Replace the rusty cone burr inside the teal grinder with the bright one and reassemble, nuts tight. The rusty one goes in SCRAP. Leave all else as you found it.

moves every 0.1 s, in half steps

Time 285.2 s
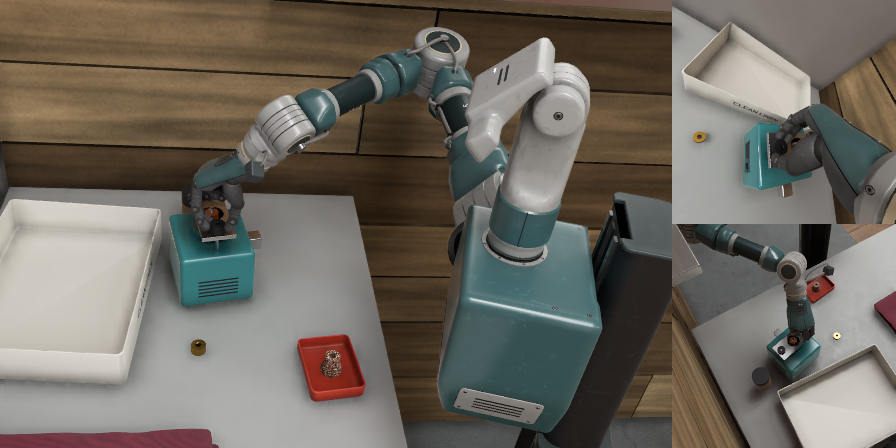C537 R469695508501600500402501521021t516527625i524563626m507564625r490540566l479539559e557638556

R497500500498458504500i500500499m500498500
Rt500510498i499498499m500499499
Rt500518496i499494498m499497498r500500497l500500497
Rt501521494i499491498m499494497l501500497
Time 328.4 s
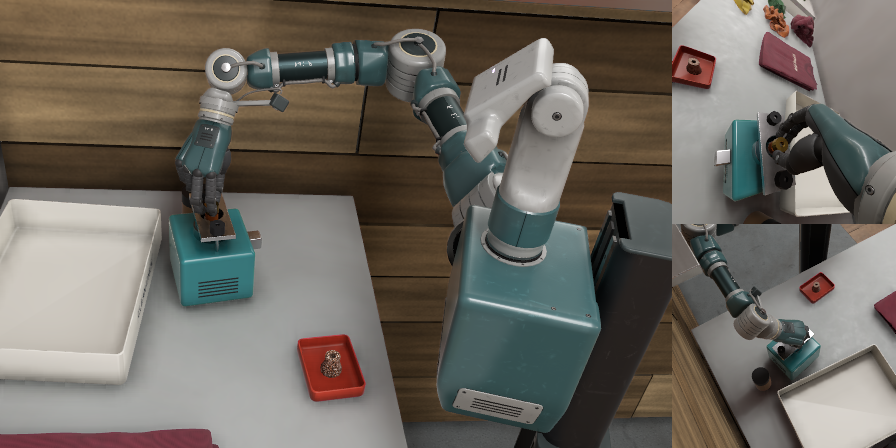C537 R466694521501600501467501406019t515532624i524566625m505565625r490543556l478542551e548638553

R499498499500526503500t500498500i500501500m500501500
R497498497500464503500t500497500i500502500m500501500
R499498496500416503500t500494500i500504500m500504500r500499501l500499501
R500498494499390501500i499504500r500497503
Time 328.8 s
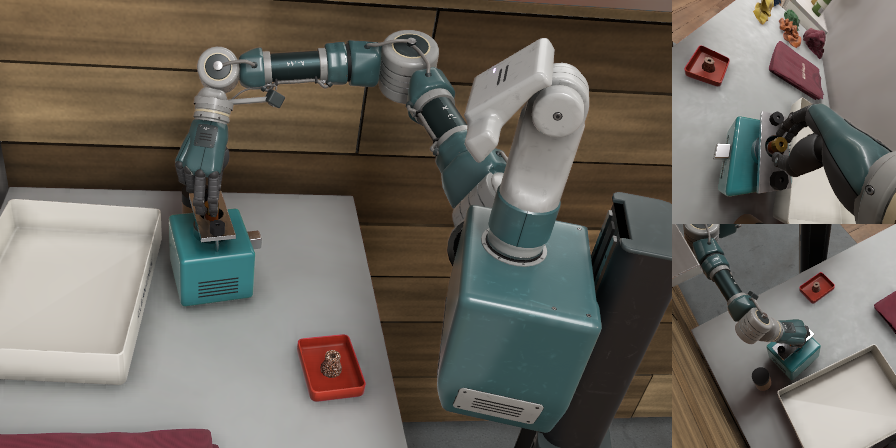C537 R465694521500600501488501401024t515528624i524568625m505567625r490542556l478541551e545639552

R502498493499384501500t500496500i499502500m501502500r500498506l501498505
R504496493499384501500i499500500r500499504l501499504e406498448
R504496496500384503500i500499500r500500503l501498504e417488444
R504498499501384501500r500500502l500500504
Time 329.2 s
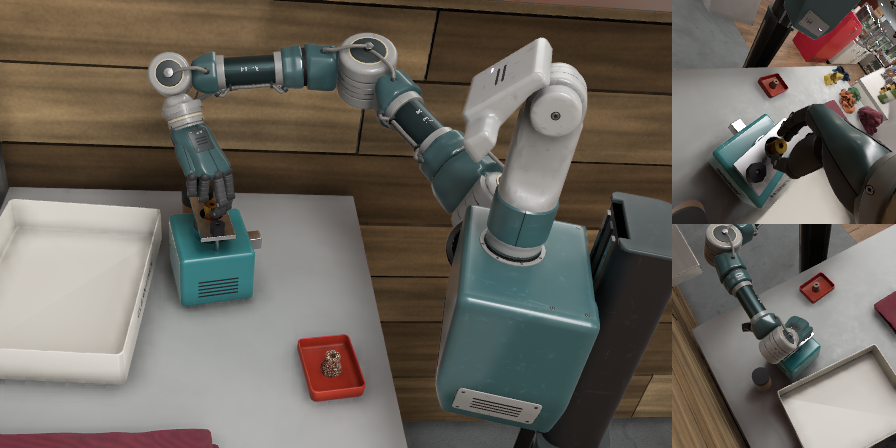C537 R465694520499600500570500428030t515525624i523570625m506569625r490540562l479539556e527638543

R504498499501384501500r500500502l500500504
R504500499500386500500r500500502e457484458
R504500499501386501500r500500502e471464461
R504498502501384501500r500500502
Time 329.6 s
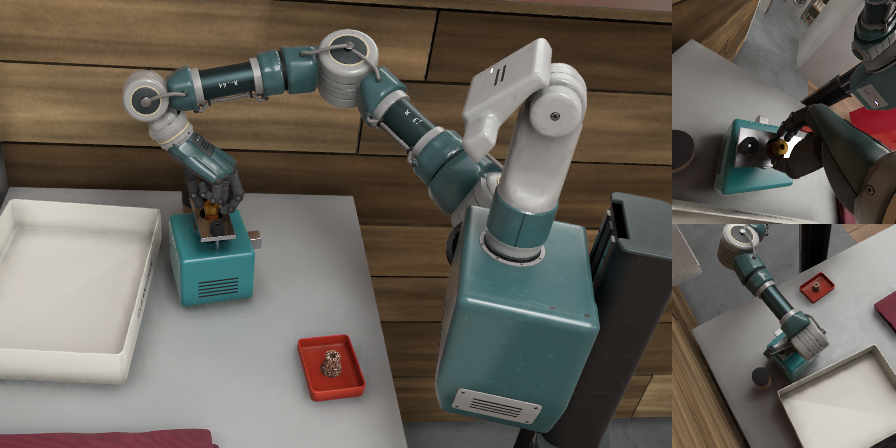C537 R466694520499600500600501499030t515525624i524569625m506569625r490540564l478539559e519634534

R503498500501384501500r500500502e498472486
R503500500500384500500
R501500499500384500500
R501498499499386501500e532480519
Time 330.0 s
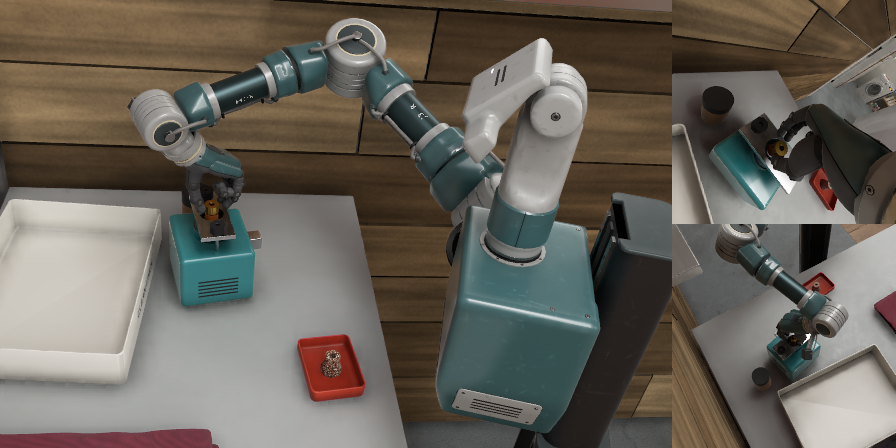C537 R466694521500600500577500564030t515524624i524569625m506569625r490540566l478539560e520629534

R501498499499386501500
R503498497499386501500
R502500496499386501500
R500500497500386503500
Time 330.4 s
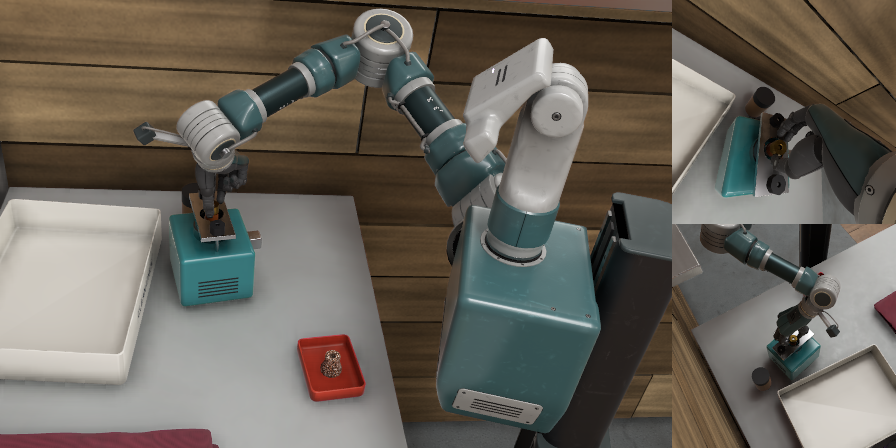C537 R466694521500600499500501600030t515524624i524569625m506569625r490540566l478539560e531627541

R499500499500384503500t500503500i500497500m500497500
R499500499500384503500t500505500i500495500m500495500
R499500499499386501500i500495500m500495500
R499500499499386501500t500499500i500495500m500495500e595548545
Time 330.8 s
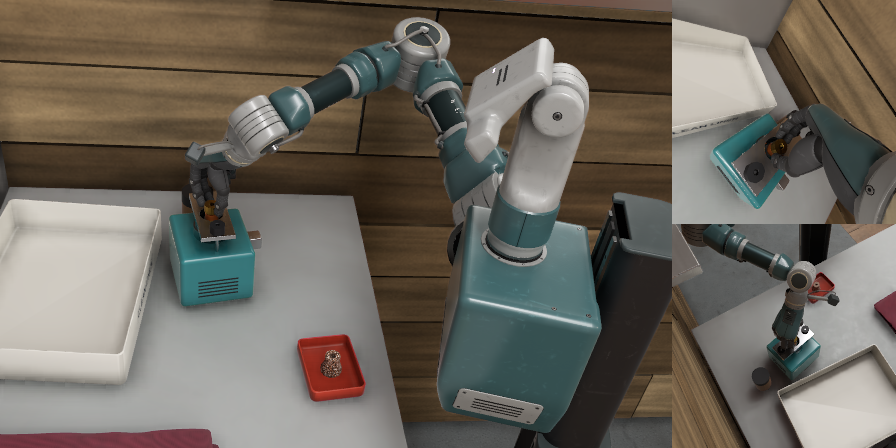C537 R465694521501600500435501576023t515527625i524565625m506565625r490540566l478539560e548633552

R497500497498394504500i500495500m500495500
R499498499498430504500i500495500m500495500
R499500499500470503500i500495500m500495500
R500500497t500501500i500499500m500499500
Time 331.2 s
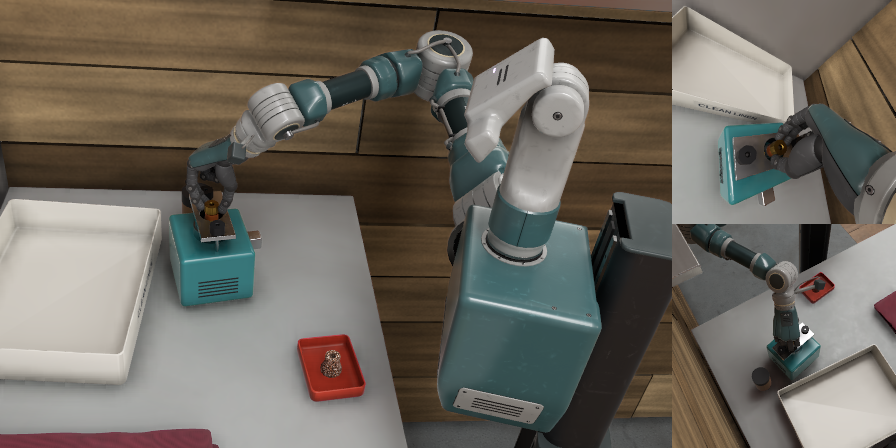C537 R464694521500600500406500534020t515524625i524560626m506559626r490540566l478539560e559639556

Rt500508498i499497498m500497498r500500499l501500499
Rt501516496i499495497m500495497r500500497l501500497
R504500499499524499500t502519495i499492497m499492496
R503500500500566497500r500500497e452470482
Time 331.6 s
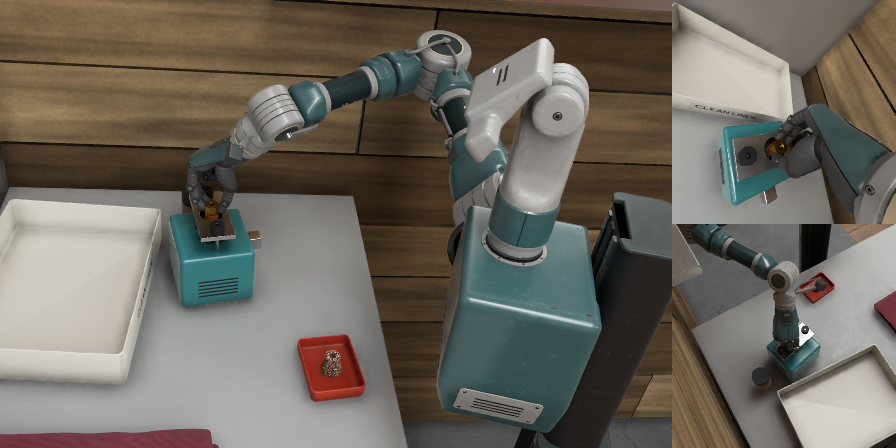C537 R465695521500600499410501544017t515528624i524560625m506558625r490540563l479539557e559639556

R503500500500600497500i498491498r500500497l501500498
R503500500501614499500i498490497l501500498e409452457
R504500502501618499500i498491497r500500497l500500498
R506500503503618497500r500501497l500500498
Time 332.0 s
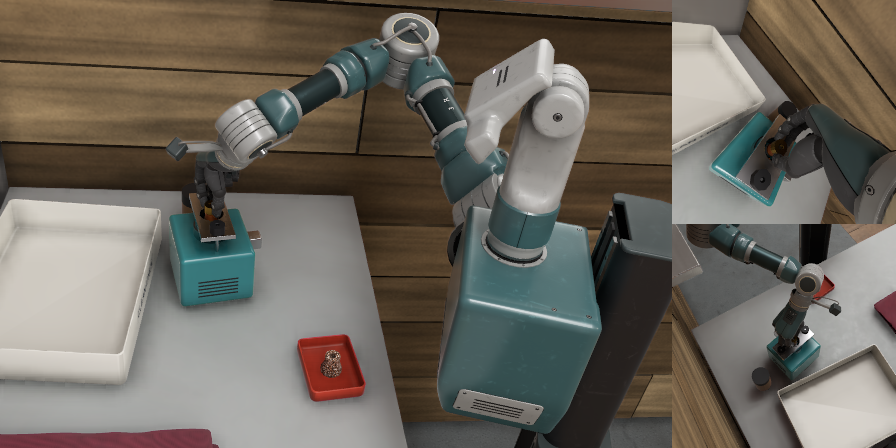C537 R465695521499600499466501594016t514527624i524559625m505557624r490540560l479539555e542630548

R506500503502616496500
R506500500502616496500m500495498r500501498l500501498e422492450
R506500500502618496500
R504500499503618497500
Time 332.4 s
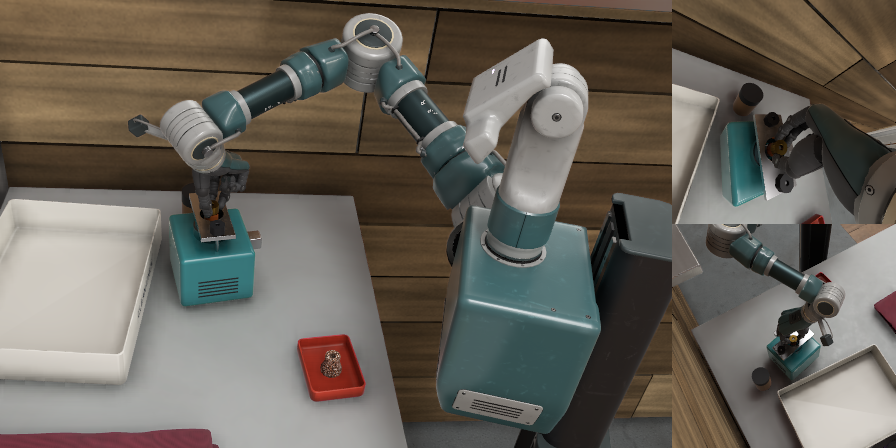C537 R466695521499600500543501590016t514527624i524559625m505557624r490541558l478540552e527628539

R506500497501616499500t504518495r500501498l500501499e453502462
R506500497501616499500
R504498499500618497500e475508480
R503500497500618497500r499502499l500501499
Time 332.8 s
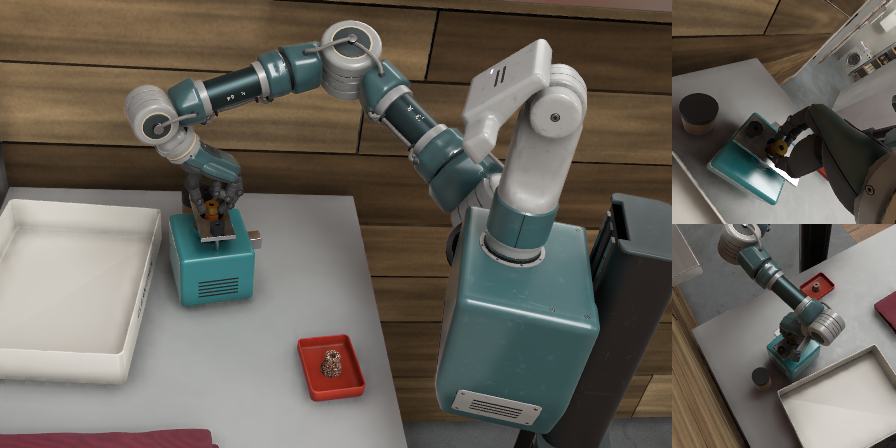C537 R466695520499600500595500532016t513527624i524558625m505558625r490542556l478541552e519630533

R503500497500616497500
R502500496500616500500
R502498496500616500500
R500498497500618500500
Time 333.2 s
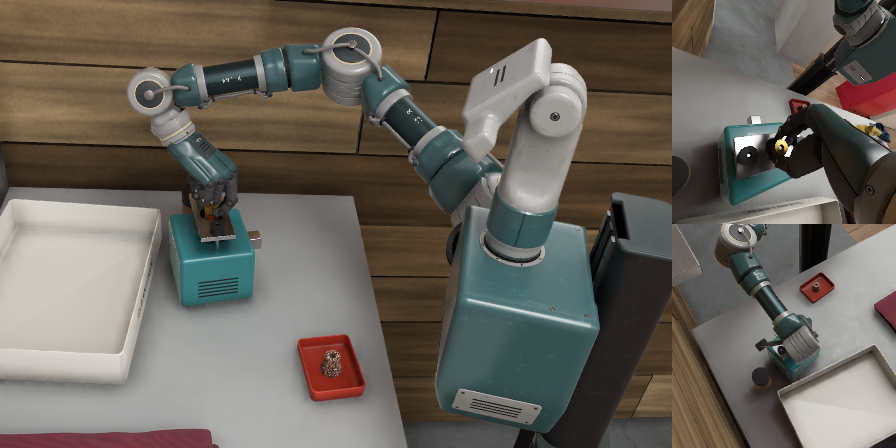C537 R466695520500600501590501456016t513527624i524559625m505558625r489543556l478542551e520634536

R500498497499618499500
R499498499499618499500t506517495
R497498497500616500500
R497498497500616500500e588514555
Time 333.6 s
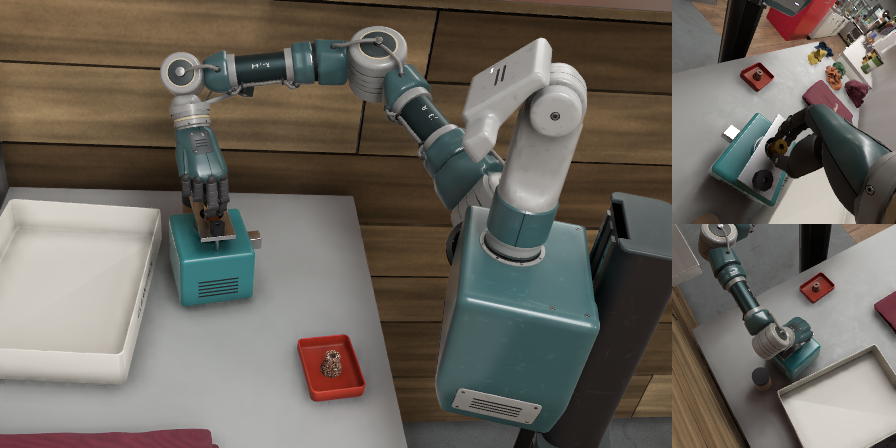C537 R465695520501600501532501405016t515528624i524559625m505558625r489543556l478542551e532636545

R499496499499616501500t502508499i499495499m500497499e596522555
R499496499499618501500t499500500i500499500m500500501
R499496499499594501500t499499500i500501500m500501500e583520535
R499496499499552501500t499498499m500501499
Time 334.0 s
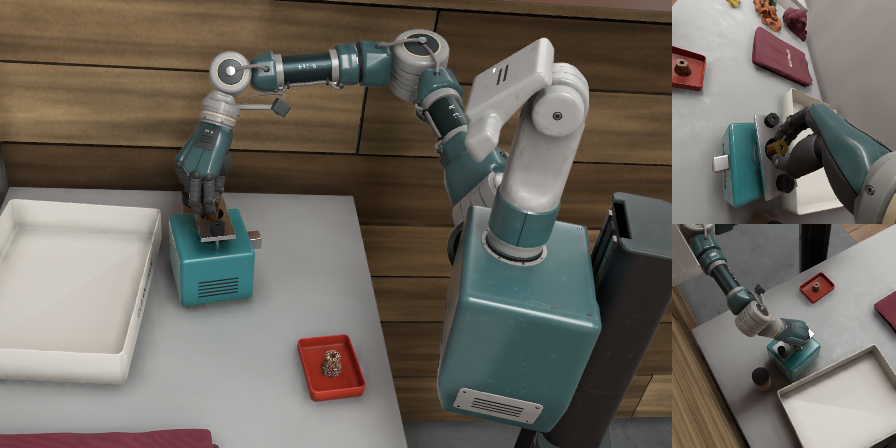C537 R465695520501600500463501407019t514526624i525560625m505560626r489543556l478542551e550639554

R499498499500492503500t500498500i500502500m500502499
R501498499500436503500t500497500i500503500m500502500
R504500499500400503500t501497500i499508499m500508500r500498504l501498502
R504498499500386500500t501499500i499507500r500499504l500499503
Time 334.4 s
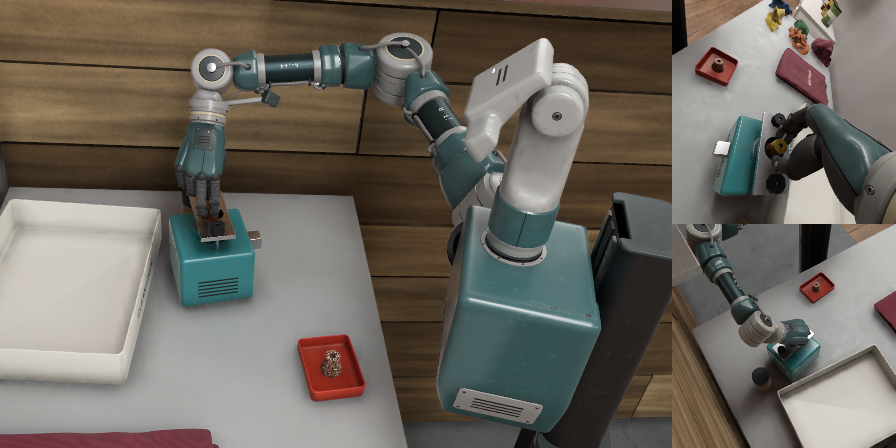C537 R465695520500600500507500400028t514523624i524566625m505565625r490542558l478541552e543640551

R504498499500384500500t501501500m501506500r500498507l501498506
R504496499500384500500r500500504l500499504e411490444
R506498500499384501500r500500503
R506496500500384503500r500500502l500500502
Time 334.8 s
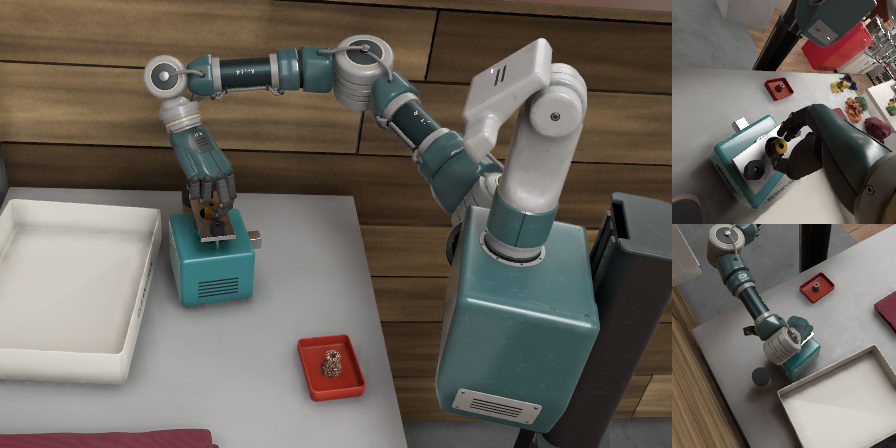C537 R466694520500600500569500428030t514524624i524569626m506569625r490541563l478540557e526639542

R504500502500384500500r500500502e449488455
R503498500501384501500r500500502l501500502e461468457
R501498499501384501500e475460463
R504498499501384501500r500499501
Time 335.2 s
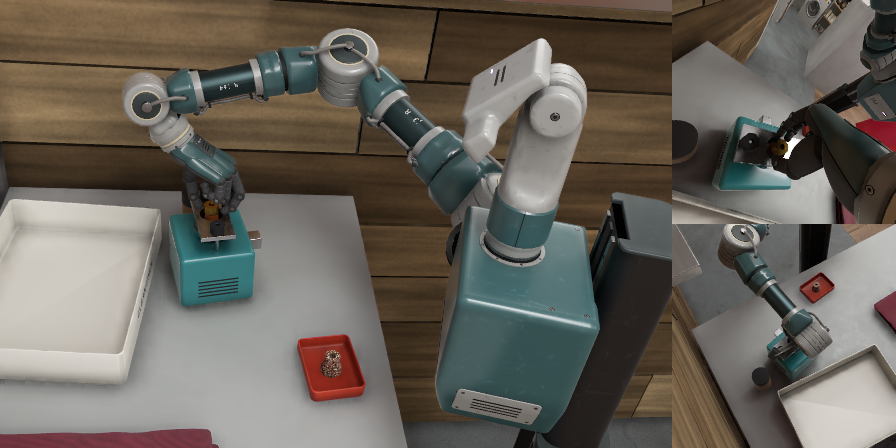C537 R466694520499600500600501499030t515524624i524569626m506569625r490541565l478540559e519634534

R503498500500384500500l501499501e503474492
R503500500500384500500r500499501
R501500499500386500500
R503500497499386501500e539480524
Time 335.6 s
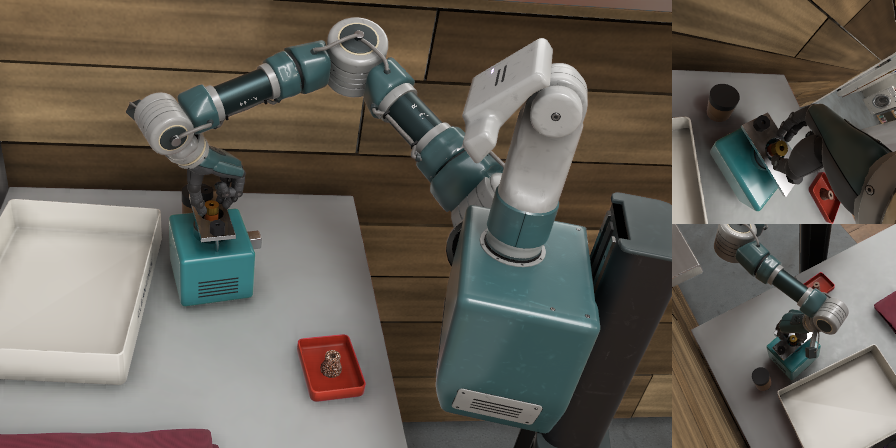C537 R466694521500600500564500577030t515524624i524569626m506569625r490540566l479539560e521629534

R501498499499386501500
R501498499500384503500
R500498497500386503500
R500500497499386501500
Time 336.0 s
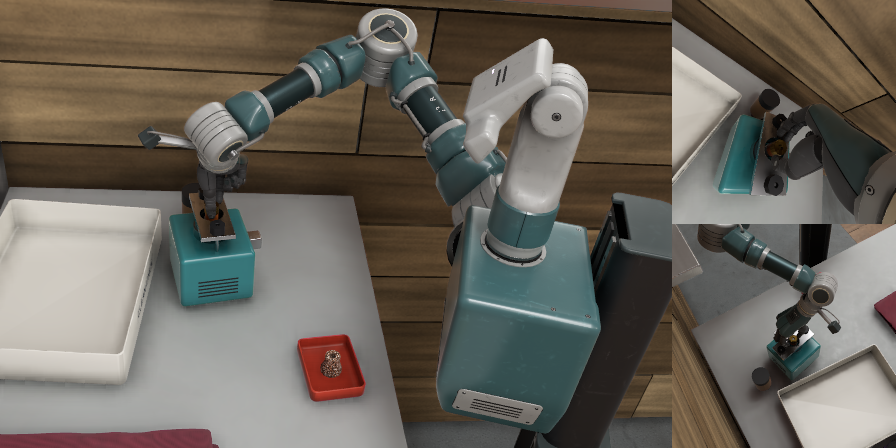C537 R466694521500600499499501600030t515524624i524569626m506569625r490540566l479539560e533627542

R500500497499386501500t500504500i500495500m500495500
R499500499500384503500
R499500499500386503500i500494500m500496501
R497500497500386503500t500498500i500494500m500495500
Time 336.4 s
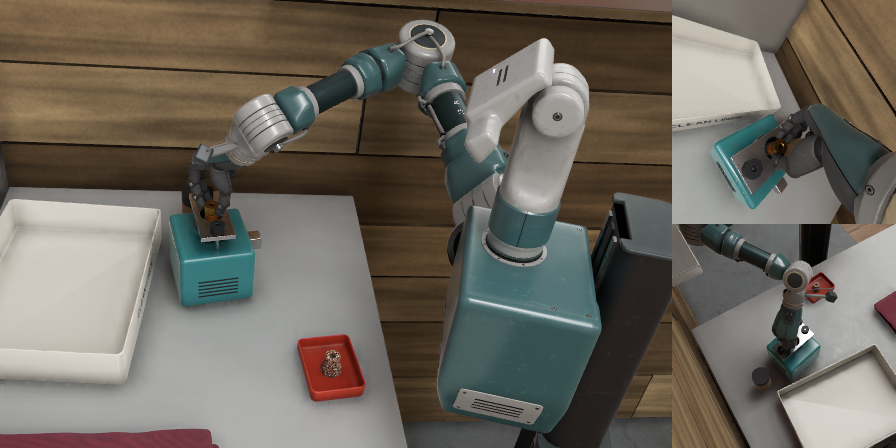C537 R465695521501600500422501563022t515527624i524564626m506564626r490540566l479539560e550634553

R497498497498410504500i500494500m500495500
R499498499498450504500i500494499m500494499
Ri500499500m500495500
Rm500495500
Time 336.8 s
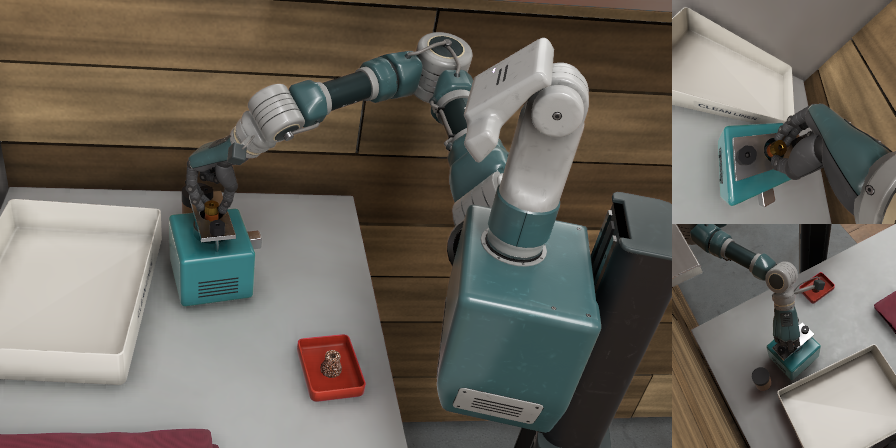C537 R464695521499600500406500534021t515524624i524560626m506558626r490540566l479539560e560640556

Rt501505499i499497499m500499499
R503500497499508499500t501512498i499493498m500496497r500500498l500501498e497490497
R504502499500544497500t502518496i498490497m499493496r500500497l501500497
R504500499500586497500t501512498i499493498m499495498l501500497
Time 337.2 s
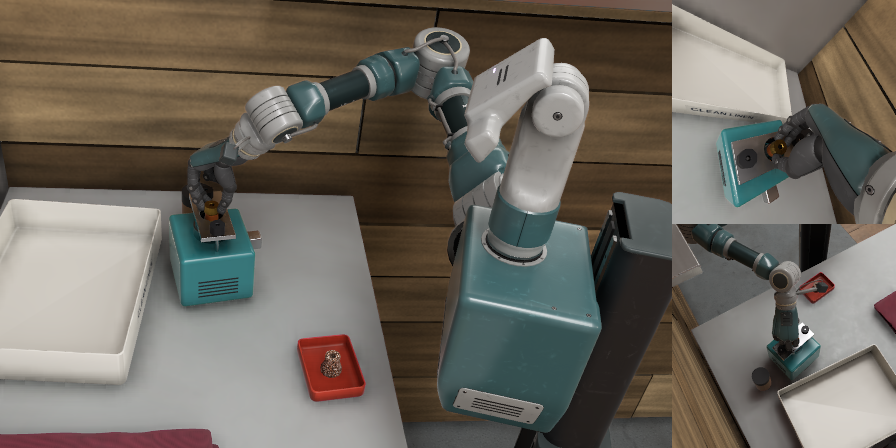C537 R465695522500600499414500551017t514527624i524560626m506557625r490540564l479539558e558638556

R504502499502610496500r500500497l501500497
R506502500503616497500t502512497i498491497m500495498r500500497e404458454
R506502500503616497500t503514496m500494497l500500498
R506500500503616497500t503516496i498490497r500500497l500500498
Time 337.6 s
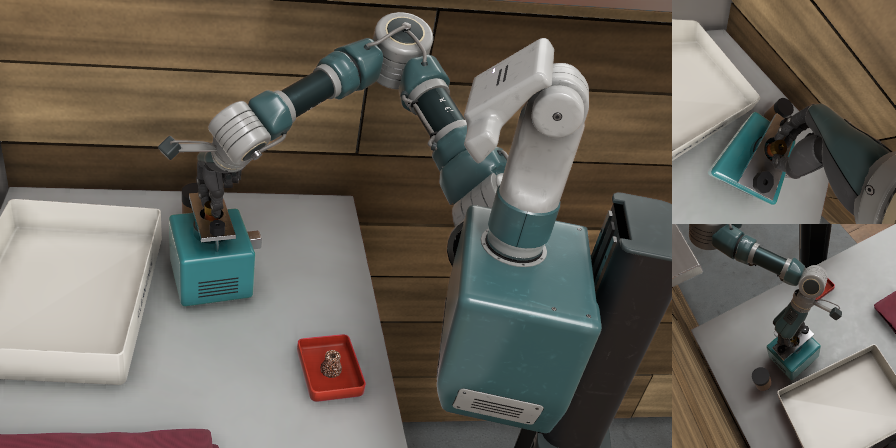C537 R466695521499600499475500597016t514527624i524559626m506557624r490540561l479539555e540630547

R506500500500616497500l500500498e419490450
R506500500500618497500r500501497l500501498
R504500499501618499500t504516496l500501498
R506502497502616496500e447502459
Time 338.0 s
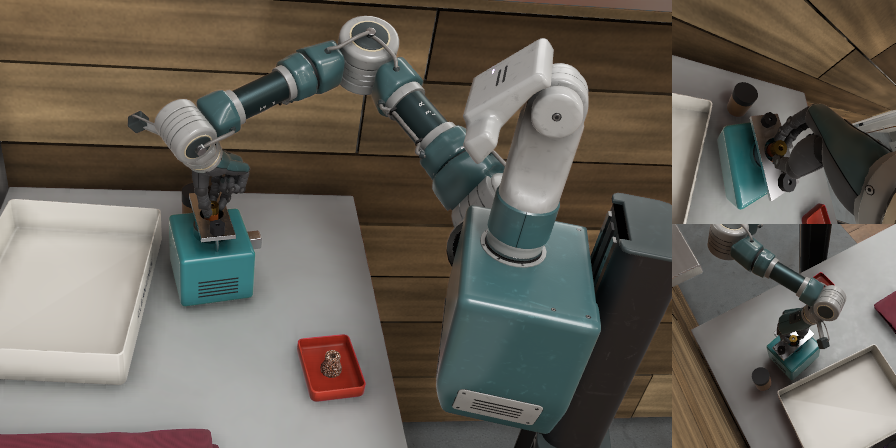C537 R466695521499600500552501585016t513526624i524558626m506556624r490541558l478540552e525629538

R503502497500616497500i498492497r500501499l500501499e456498462
R503500497500616497500
R503500497501616499500
R502500496501616499500t506517495r500501499l500501499
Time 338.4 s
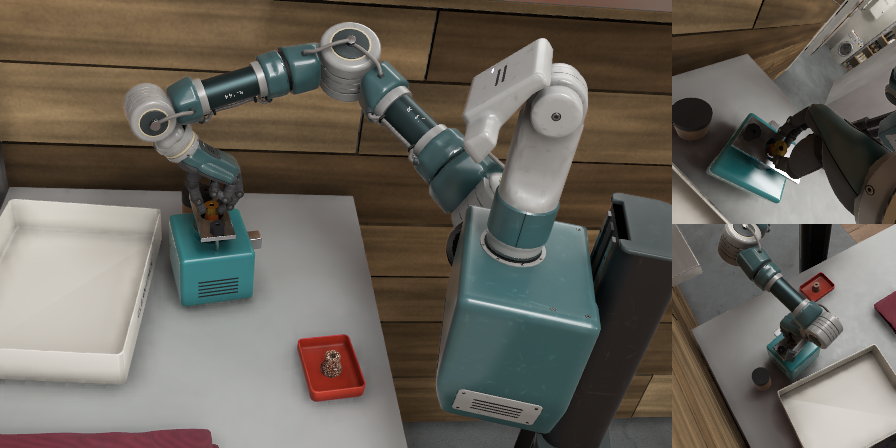C537 R466695520500600500594500533016t513526624i524558625m506557624r490541557l478541551e519631533

R500500497500618500500e498520507
R500500497500618500500
R500498497500616500500
R499500499499616499500
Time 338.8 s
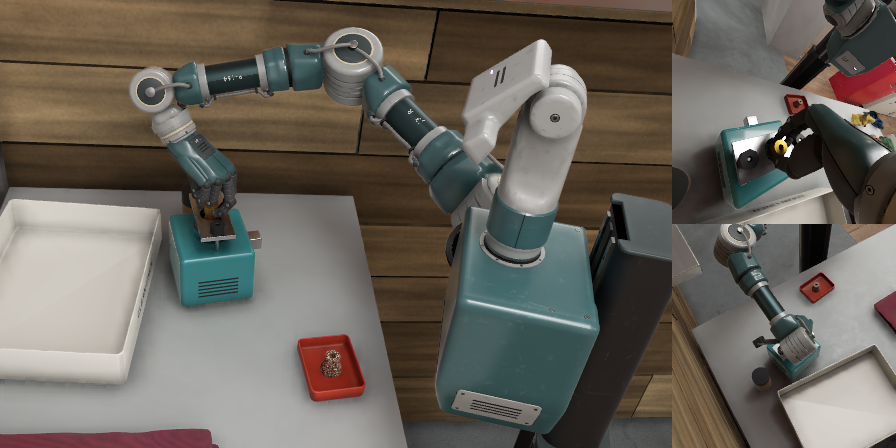C537 R466695519500600501585501447016t514527624i524558626m506557624r490542556l478542551e521634536

R499498499500618500500
R499498499500618500500
R499498499499616501500i498490496r499501499
R497498500499616501500t504512497i498492497m500496498e595518556
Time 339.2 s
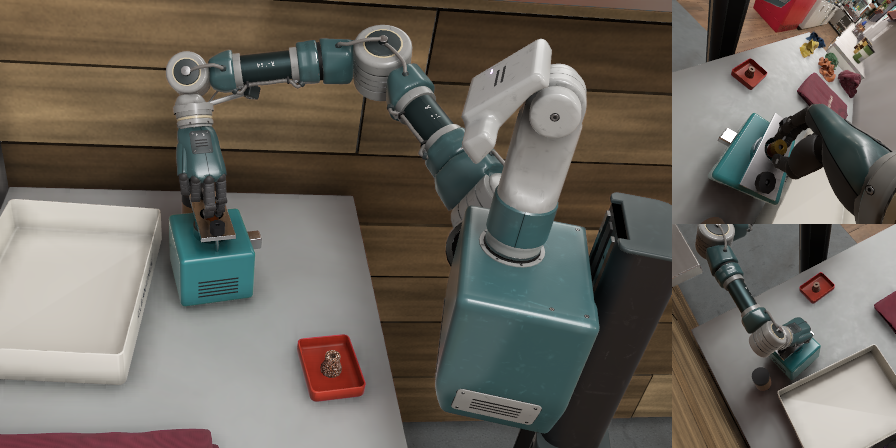C537 R465695519501600501522501402016t514527624i524559626m506557624r490543556l478542551e534635546

R499498501499616501500t501504499i499497499m500499499r500501500
R499496501500610500500t500499500i500501500m500501500r501499501e595528545
R499496499499574501500t500498500i500501500m500501500
R499498499500526503500t500498500i500502500m500501500
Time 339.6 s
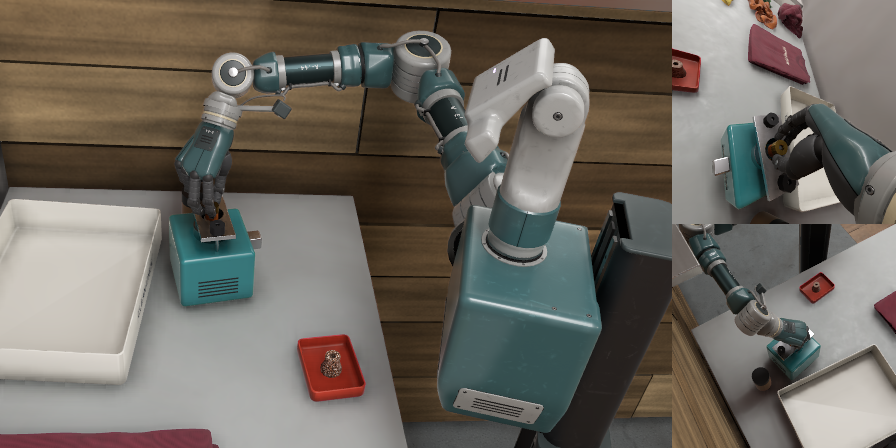C537 R465695520501600500462500408020t513525624i525561626m506560625r491542556l478542551e551639554

R500498500500462503500t500497500i500502500m500501500
R501498499500416503500t500495500i500507500m500507500r500500501l500499501
R503498500500390503500t501497501i499510500m500509500r500499504
R504498499500386503500t501500501i499507500l500499504
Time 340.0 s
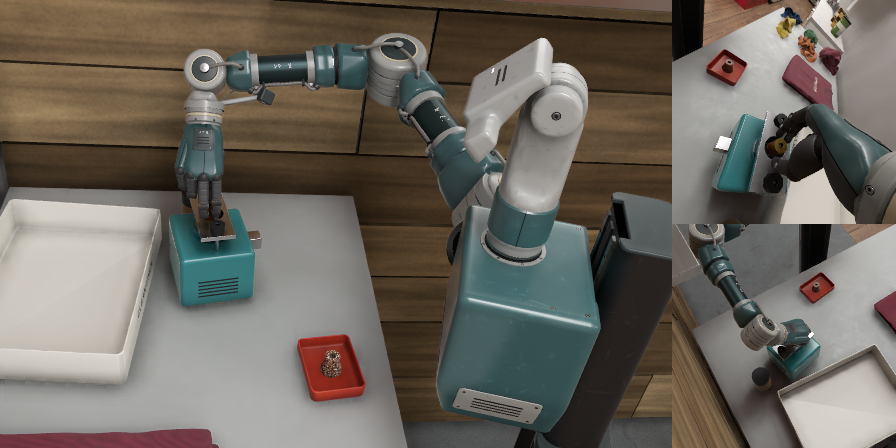C537 R465695520500600500507500400030t514521624i524567626m506566625r491542558l478541551e540640550

R506496500500384500500t501503500i499502499r499499507l501499503e408494447
R506496500500384500500t501503500l501499506
R504498499500384500500i500499500r500500504e428486444
R504500499501384501500r500500502l500499504
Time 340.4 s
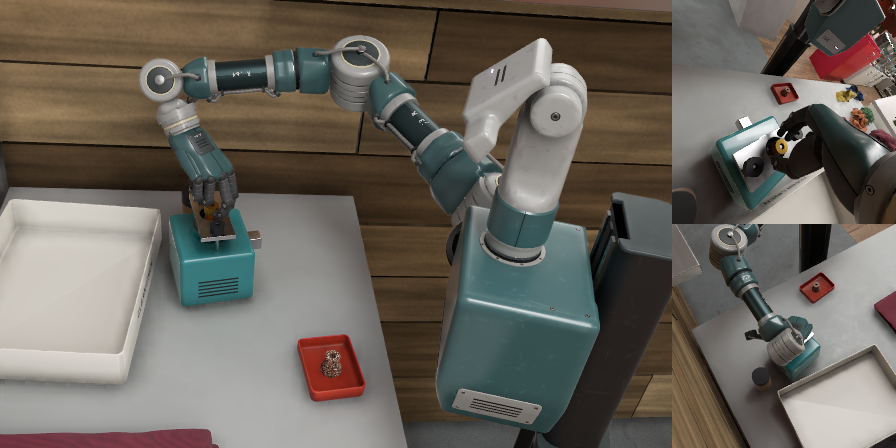C537 R466695520500600500582500443030t515524624i523569625m506570625r490541565l479539558e524639541

R503498500501384501500m501500500l500500502e456480456
R503498500501384501500e470470462
R503498500501384501500
R504498499501384501500e498470486
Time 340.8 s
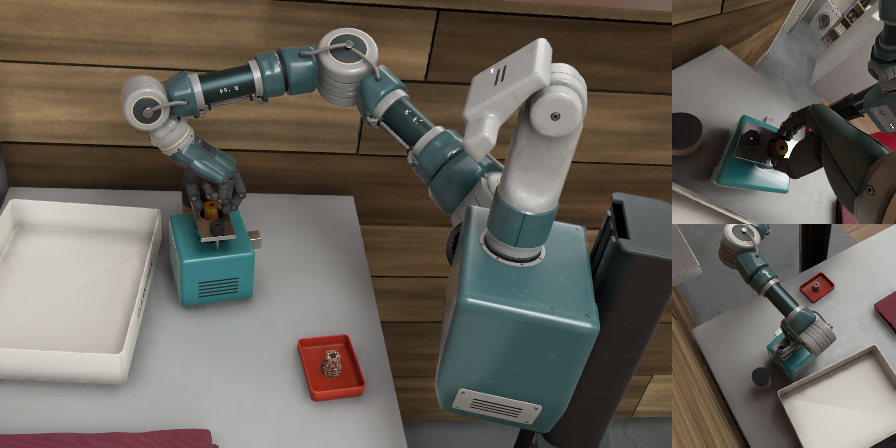C537 R466694520499600500598501519030t515524624i524569626m507570625r490540566l478539559e518633534

R503500500500386500500
R503498500500386500500
R501500499499386501500e532480519
R501498499499386501500
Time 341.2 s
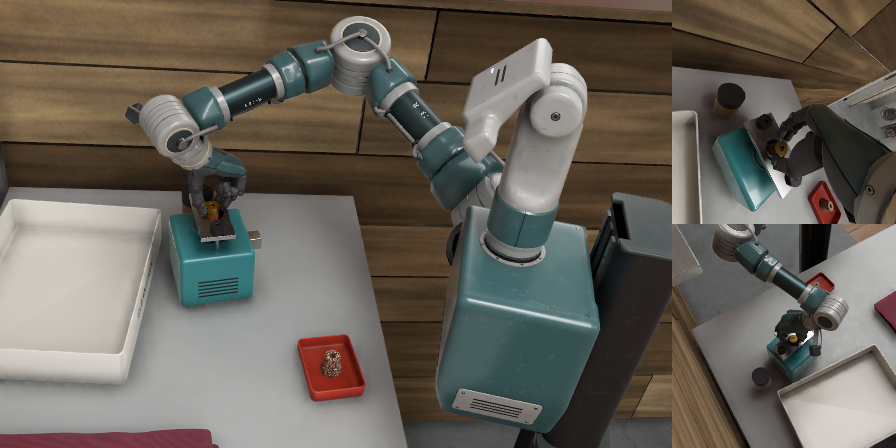C537 R466695521500600500555501583030t515524624i524569626m507570625r490540566l478539559e522629535

R501498499499386501500
R500500497499384501500
R500500497500384503500
R500500497500386503500t500503500i500496500m500498500
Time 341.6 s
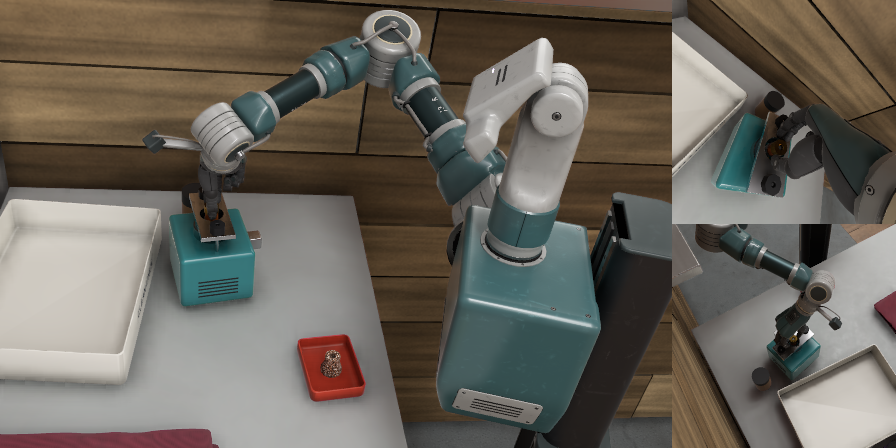C537 R465695521500600500479500598030t515524624i524569626m507570625r490540566l478539559e534628544

R500500497500386503500t500505500i500494500m500495500
R500500497499386501500i500494500
R497502497499386501500t500499500i500494500m500496501
R496500498498392504500i500494500m500496501e588546535
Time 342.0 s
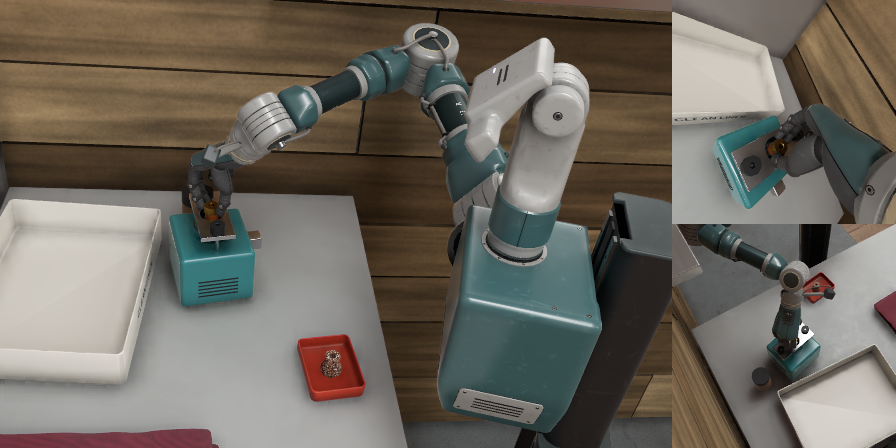C537 R465695521501600500416501555022t515526625i524562626m507564626r490540566l478539559e552636554

R499498499498428504500t500499500i500499500m500495500
Rm500494500
R500500497i500501499m500494499
Rt500505499i500496499m500498499
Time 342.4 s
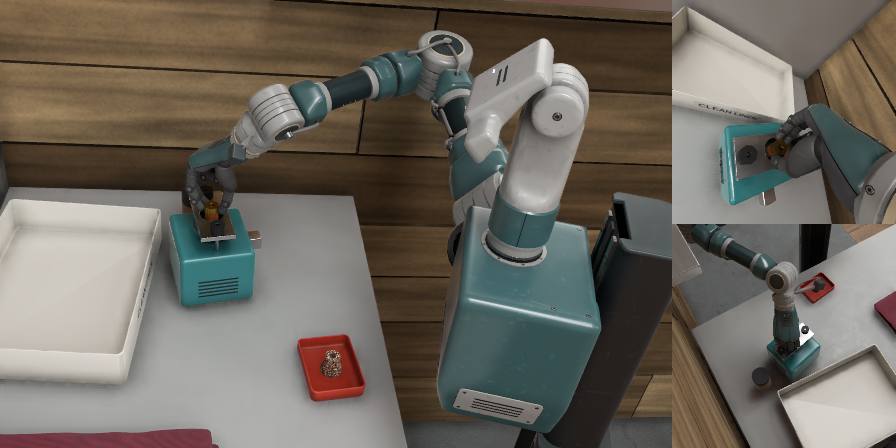C537 R465695521500600500406500535021t515525625i524562625m507559626r490540566l478539559e560639556

Rt501510498i499493499m499497498r500500498l501500499
R503500497500524500500t501515496i499492498m499496497r500500497l501500497
R504500499500566497500t501512497i499494498
R503502500502600496500t501513497i499493498r500500497l501500497
